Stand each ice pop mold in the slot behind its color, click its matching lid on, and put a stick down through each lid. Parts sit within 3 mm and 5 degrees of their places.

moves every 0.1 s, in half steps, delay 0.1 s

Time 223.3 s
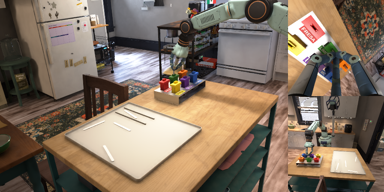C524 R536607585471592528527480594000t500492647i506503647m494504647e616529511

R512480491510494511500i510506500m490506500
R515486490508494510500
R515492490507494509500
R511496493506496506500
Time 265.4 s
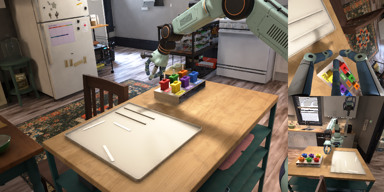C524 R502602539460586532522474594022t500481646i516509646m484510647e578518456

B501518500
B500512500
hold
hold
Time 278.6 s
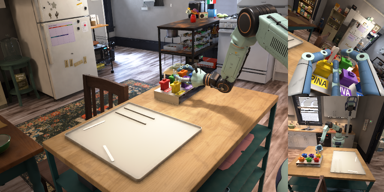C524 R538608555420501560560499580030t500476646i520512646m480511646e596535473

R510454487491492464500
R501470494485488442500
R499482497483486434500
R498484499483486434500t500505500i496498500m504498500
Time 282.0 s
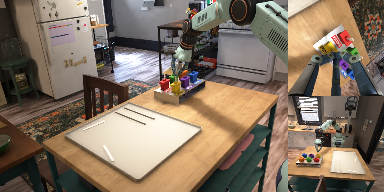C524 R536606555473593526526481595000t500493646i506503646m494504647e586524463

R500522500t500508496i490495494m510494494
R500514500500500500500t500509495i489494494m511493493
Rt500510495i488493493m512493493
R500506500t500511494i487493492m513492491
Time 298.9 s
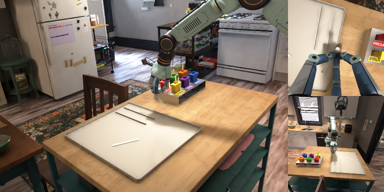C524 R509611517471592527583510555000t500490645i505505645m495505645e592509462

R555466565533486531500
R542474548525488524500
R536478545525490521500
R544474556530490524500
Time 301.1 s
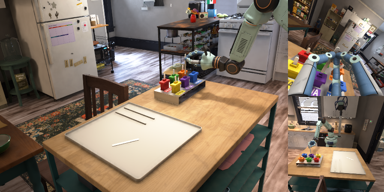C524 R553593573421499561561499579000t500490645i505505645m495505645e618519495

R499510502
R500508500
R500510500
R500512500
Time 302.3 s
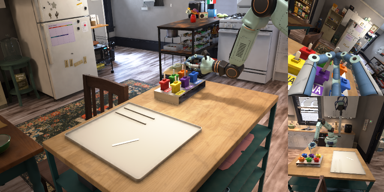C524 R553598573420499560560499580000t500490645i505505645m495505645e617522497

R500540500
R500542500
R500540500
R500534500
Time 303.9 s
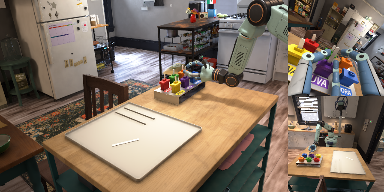C524 R553609573420500560560499580030t500477647i520511647m480511647e615531501

R511458490501506482500
R504470493501512463500
R500480496498516452500
R499486497498516448500
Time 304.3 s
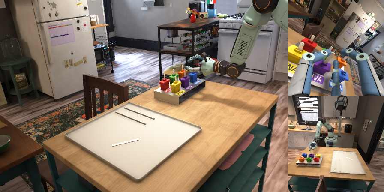C524 R555602571425514565564488576030t500477647i520511647m480511647e617519494

R498488499496512447500
R498490499494508448500
R497490498489506452500
R497490498488504453500t500506500i496497500m504498500
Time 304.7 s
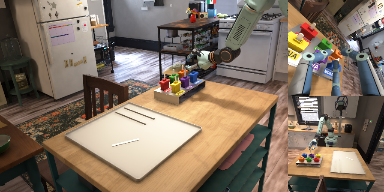C524 R555600571442542570560465572030t500477647i520511647m480511647e616506483

R497490501484500456500
R496492500481498461500m504498500
R497494501484498472500t500507497i491495496m508495496
R502498501488498481500t500500499i499500500m501499500
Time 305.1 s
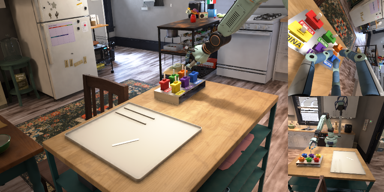C524 R555599570458565563548457576020t500483647i516509647m484509646e616501476

R502498501489498487500t500499500
R496496500490496489500
R496496500488494488500m499501501
R498496503481490484500
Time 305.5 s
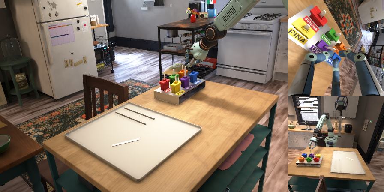C524 R555598570463573557542458581018t500483646i515509647m485508646e616501476

R500494504474488480500
R498492503471486483500
R496492502472484488500
R496494502477484491500
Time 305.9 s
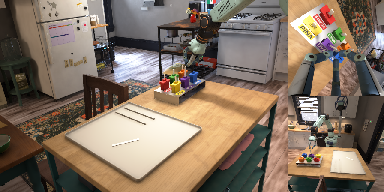C524 R554597570469587539529470591019t500483646i515509647m485509647e615504479

R497494501484486495500
R497496501489492498500
R498500499494496499500
R500500500
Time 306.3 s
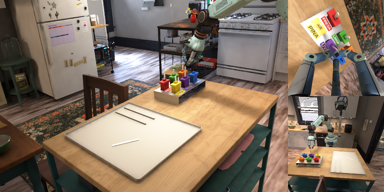C524 R554596570469591526521479596019t500483646i515509647m485509647e614508484

hold
hold
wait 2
R492502505494500494500t500504500i495497500m504497500
R487504511488502488500
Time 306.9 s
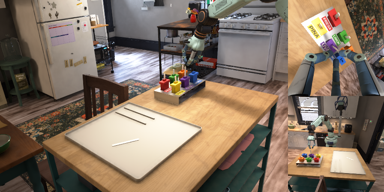C524 R554596570469592526520480596019t500483646i515509647m485509647e614509484

R486510512488504486500t500504500m505497500
R488510509489502484500t500504501i495497500m505497500
R492512505t500504501i495497500m505497500
R496516502498500496500t500505500i495497500m505497500
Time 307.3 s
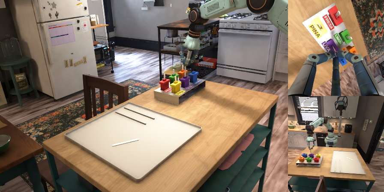C524 R551598572480596518519486597007t500488647i509506647m490505647e609518489

R499516502t500506499i495497499m505497499
R499512502500502500500t500502499i498499499m502499499
R499512502t500510495i488493492m512493492
R500516500500502500500t500504498i494497497m506497497
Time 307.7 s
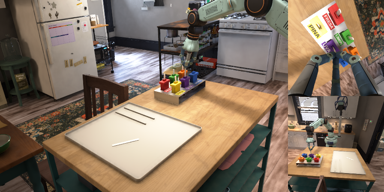C524 R551601572481597517520487597000t500491647i506504647m493504647e608521491

R500522500500504500500t500506497i492496496m508496496
R499528502500506500500
R499530502500506500500t500507497i492495495m508495495
R500530500t500507496i491494494m509495494
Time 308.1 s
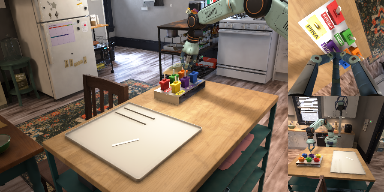C524 R551605573481596518523487596000t500492647i505503646m494503647e608522491

R500526500498502499500t500508496i490494494m511494494
R500520500t500509495i489493493m512494493
R500516500t500507496i491495495m510495494
Rt500506497i493496496m508496495
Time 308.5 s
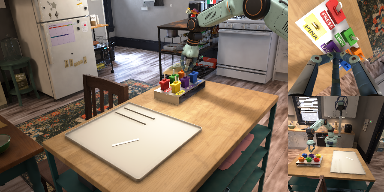C524 R551608573481597518525487596000t500492646i505503646m494503647e607523492

R500508500m508496496
R500502500500500500500t500505498i494497498m506497497
R500492500502498504500t500502499i498499499m502499499
R501482498507494509500t500499500i501500500m499500500
R508478495510494511500t500491500i508504500m492505500
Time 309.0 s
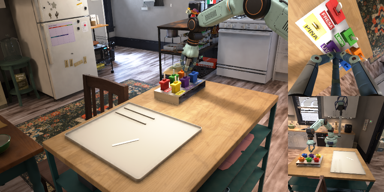C524 R551607573480596519524486596000t500492647i506503647m493503647e608522491

R512480491510494511500t500490500i510506500m491506500
R513486489508494510500m492505500
R513492489507494509500m495503500
R510496492
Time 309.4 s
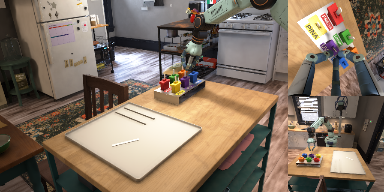C524 R552603571472593524521481596017t500483647i514508646m486508647e612514487

R505498496503498502500
R503500499502500501500
hold
hold
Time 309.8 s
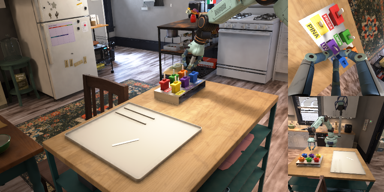C524 R554603570469591526520479596021t500481647i516509647m483509647e613511486

hold
R479504469500482496500t500499500i501500500m499501500
R456508437502462489500
R440512416503444483500
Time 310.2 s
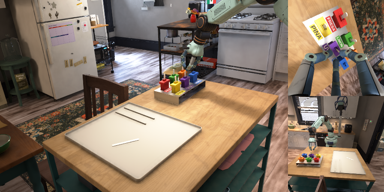C524 R551603566469592524511479597022t500481647i517510647m483510647e613510485

R438518408505430480500t500499500
R440520409507424481500
R441520412506420482500
R445520419506420482500
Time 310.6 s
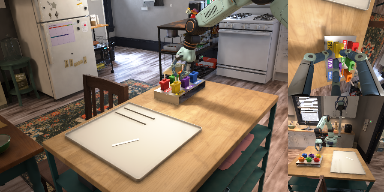C524 R538607546473595513458476588024t500480647i517510647m482510647e606510479

R446518422507418483500
R448516427508420486500
R450516427507418488500
R451516429506418490500
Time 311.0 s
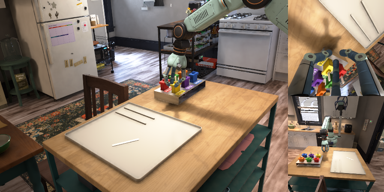C524 R527611529479598504413480546024t500480647i517510647m482510647e598512475

R451516429506418490500
R453518430508418491500
R453516430507418492500
R452516428507418492500
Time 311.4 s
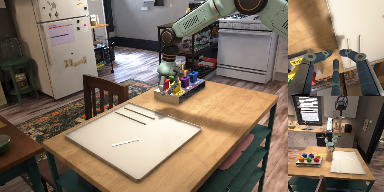C524 R516614514486599499402486485024t500480647i517510647m482510647e591516470

R453516430505420491500
R452516428504418493500
R450516427503418495500
R448518423505418496500
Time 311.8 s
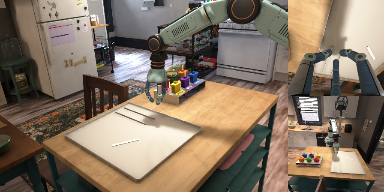C524 R506618498494600496428493431024t500480647i517510647m482510647e582522464

R445518419505418496500
R443520415504418498500
R442522413504418498500
R440526409504422498500
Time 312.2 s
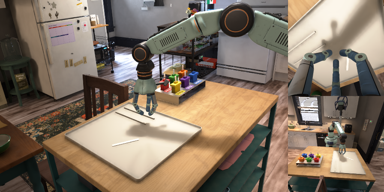C524 R494622480499600498482497402024t500480647i517510647m482510647e574530456

R442530410504430500500
R456538430502450501500
R471540455502468501500
R484532479500484500500
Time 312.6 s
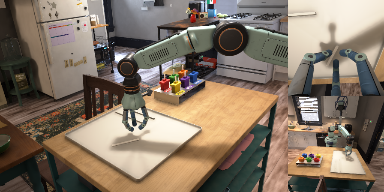C524 R484629463501600500527500404024t500480647i517510647m482510647e565542446

R492516490499494502500
R496506495499498502500
hold
hold
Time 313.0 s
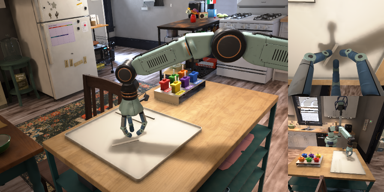C524 R482632461500600500533500405024t500480647i517510647m482510647e564547444

hold
R499522502499500502500
R497542501498500503500
R497548501
R499538502
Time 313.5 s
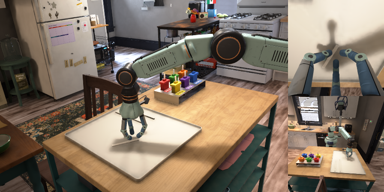C524 R482637461499600499533500405024t500480647i517510647m482510647e563549445

R500524500
hold
Rt500505500i496498500m504497500
hold
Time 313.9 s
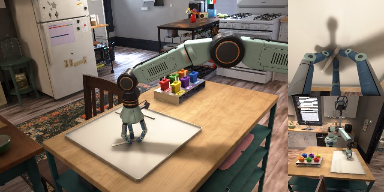C524 R481641461498600499532500405023t500480646i517509646m483510647e563552445

Rm504497500
Rt500504500i497498500m504497500
Rt500504500i497498500m504498500
Rt500504500m504498500
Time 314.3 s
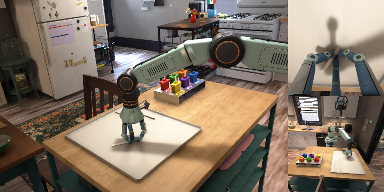C524 R481641461498600499532500405014t500486646i513507646m487508646e563552445

Rt500500501i497498500m504498500
Rt500498500i501501500m504497500
Rm504497500
Rm504497500
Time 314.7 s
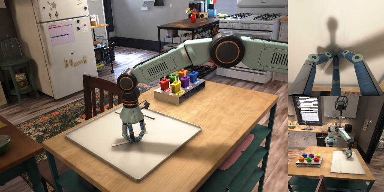C524 R481641461498600499532500405008t500487646i511506646m491506647e563551445

Rt500511495i487492493m512493492
Rt500522488i474485481m524486480
Rt500529481i466481470m531481468
hold
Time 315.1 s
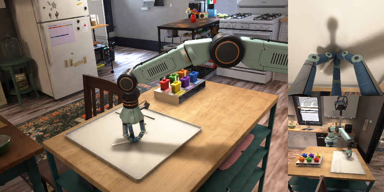C524 R481641461498600499532500405001t500490644i507506644m496505645e563552445

R503504499i470481472
R503492499i471481472
R500474500
R500456500
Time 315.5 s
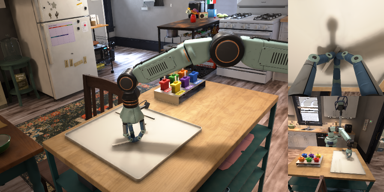C524 R481640461499600499532500405000t500490645i506506644m496505645e563551445

R500456500
R500462500
R500474500
R500484500
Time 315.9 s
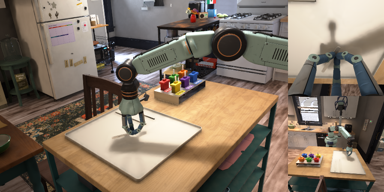C524 R481631461498600499532500405000t500490645i506506644m496505645e564546445

R500494500
hold
hold
hold
R511466516495510501500
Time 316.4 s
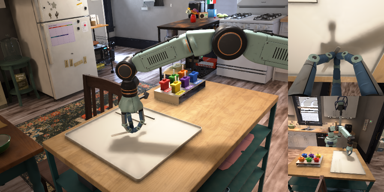C524 R481630461499600499533500405000t500490645i506506644m496505645e564545445

R525432536488522505500
R541420561480534507500
R552432577474544505500
R556442586469552505500
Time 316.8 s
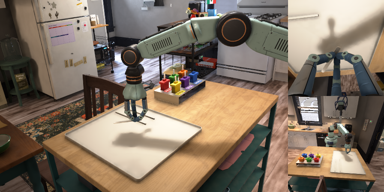C524 R486618468495599491518492402000t500490645i506505644m496505645e570534451

R559450588465558505500
R559458588463558504500
R557464585465558505500
R556466582464558506500
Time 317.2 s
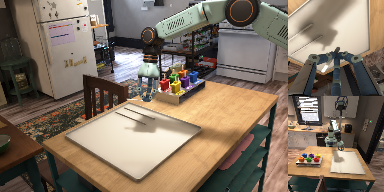C524 R498607487483594471478468408000t500490645i506505644m496505645e582523465

R553466575463556508500
R553468575461558507500
R552470573461558507500
R551472572460556509500
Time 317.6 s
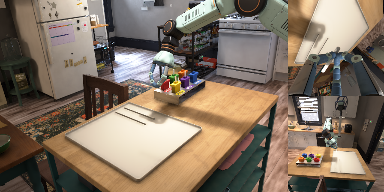C524 R510599503462583458446444438000t500490645i506505644m496505645e594518476

R550472569462554510500
R549472566461554512500
R548472565460554513500
R549472566460554513500
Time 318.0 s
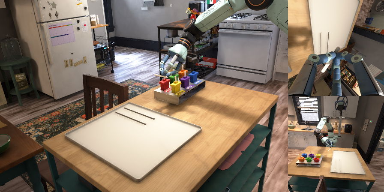C524 R520592518438566457434427484000t500490645i506505644m496505645e606514483

R551470567459554515500
R549472566459552515500
R549472566459552518500
R550470569460552521500
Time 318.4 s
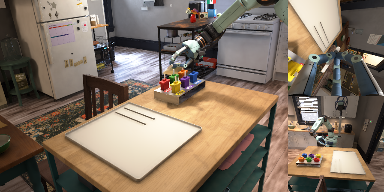C524 R530585533417546470445423533000t500490645i506505644m496505645e616511487

R552468573459552522500
R554468574461552523500
R555468576460552525500
R556466579462550529500
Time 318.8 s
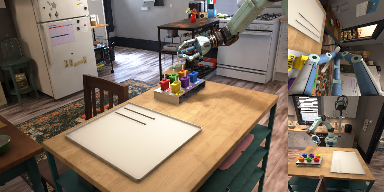C524 R541578550404526494478433571000t500490645i506505644m496505645e624508489

R560462584466550531500
R560466587470548531500
R560474587472544532500
R559504586472542532500
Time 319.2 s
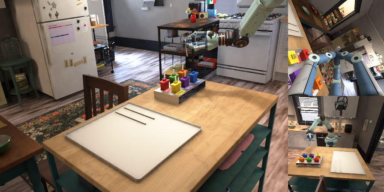C524 R554570569404507526521455587000t500490645i506505644m496505645e629507490

R555536581471538529500
R541574564470534524500
R527598541468528518500
R513592522474518513500
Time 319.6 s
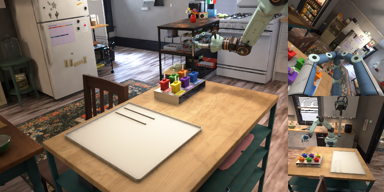C524 R566576587415496552552482584000t500490645i506505644m496505645e631515497

R506570510482510508500
R502544504491506504500
R500524500495504501500
R498510499
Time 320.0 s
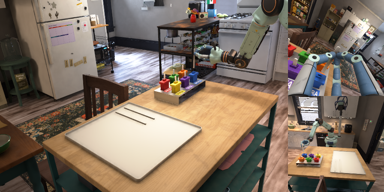C524 R568591590420498560560498580000t500490645i506505644m496505645e628523502

hold
R500500500
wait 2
R497510501
R496518502498502499500
